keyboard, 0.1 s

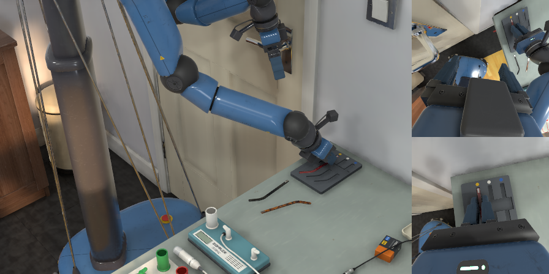R 278 1142 1466, 48 78 40, 64 0 -77, 12. L 143 919 1605, 21 98 1, 6 0 -100, 94. Camera 1947, -3 58 81, 100 6 0

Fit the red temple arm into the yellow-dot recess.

R> a1 r7 s1 z9
